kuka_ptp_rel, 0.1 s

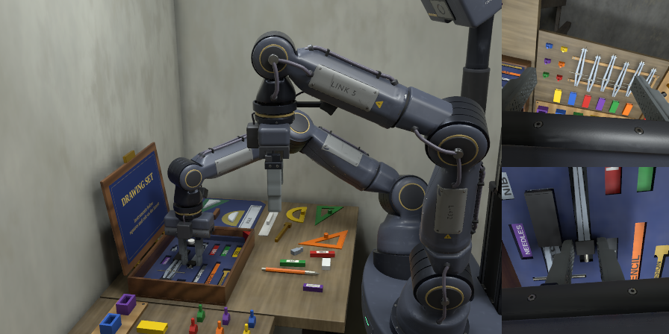R joints -9 61 28 55 -43 81 -44, 596 -25 24, 0 0 -100, -99 14 0, 26. L joints -4 5 4 62 -22 114 -1, 375 322 345, 0 0 -100, 0 100 0, 110. Torso joints 333. Base. Camera 341 1212 695, 8 -94 -33, -100 -8 -3

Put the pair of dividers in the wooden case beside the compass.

R: PTP_REL {A1 -0.15, A2 -0.19, A3 0.04, A4 -0.21, A5 0.11, A6 0.39, A7 -0.05}
R: GRIP(34.9)
